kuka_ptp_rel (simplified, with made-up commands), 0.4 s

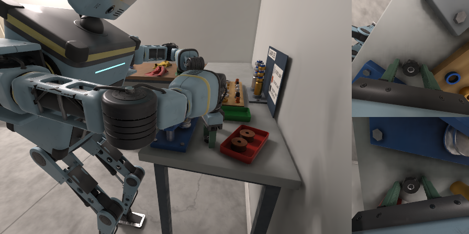R joints 113 10 -89 83 83 -88 -131, 521 6 12, 0 1 -100, -41 91 1, 54. L joints 108 72 -87 125 -98 86 -7, 406 328 12, 0 0 -100, 87 49 0, 54. Torso joints 364. Base. Camera 569 -535 374, -27 85 -45, 96 28 -4

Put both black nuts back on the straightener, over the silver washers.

R: PTP_REL {A1 0.00, A2 -0.13, A3 -0.02, A4 -0.04, A5 -0.02, A6 -0.03, A7 0.10}
R: GRIP(27.7)
L: PTP_REL {A1 -0.06, A2 -0.03, A3 0.03, A4 0.01, A5 -0.01, A6 0.03, A7 0.34}
L: GRIP(28.3)
